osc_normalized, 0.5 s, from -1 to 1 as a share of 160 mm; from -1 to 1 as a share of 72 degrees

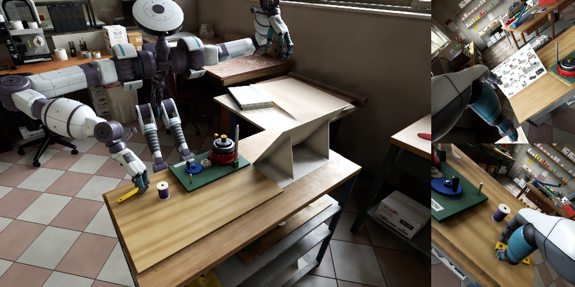R 671 -329 34, 2 0 -100, 96 28 2, 20, tips 21 35 154, 30 75 155, 6 76 155. L 477 483 424, 0 0 -100, -100 0 0, 119, tips 21 14 152, 30 -130 154, 6 -130 154. Base. Camera 1467 -424 746, -72 41 -56, 49 87 0

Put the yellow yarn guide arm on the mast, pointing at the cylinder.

[0.000, 0.000, 0.000, 0.000, 0.000, 0.000, 0.96, 0.006, 0.066, -0.022, 0.000, -0.032, -0.018, -0.001, -0.026, -0.009, 0.000, 0.000, 0.000, 0.000, 0.000, 0.000, -1.00, 0.000, 0.000, 0.000, 0.000, 0.000, 0.000, 0.000, 0.000, 0.000, 0.000, 0.000, 0.000]
